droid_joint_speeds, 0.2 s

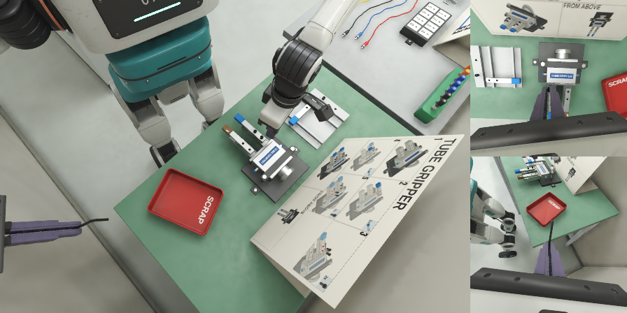R joints 77 91 -76 103 -58 76 -65, 404 -364 142, 16 55 -82, 96 -28 0, 4. L joints 120 34 -123 112 -72 68 93, 413 145 101, 0 -1 -100, 42 -91 1, 8. Torso joints 358. Base. Camera 605 -102 703, -28 20 -94, 51 86 3

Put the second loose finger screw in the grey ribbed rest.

[0.01, 0.00, 0.01, 0.00, 0.00, 0.01, 0.01, 1.00, 0.05, 0.74, -0.16, 0.13, -0.20, 0.18, -1.61, 1.00, -0.003, 0.000, 0.000, 0.00]
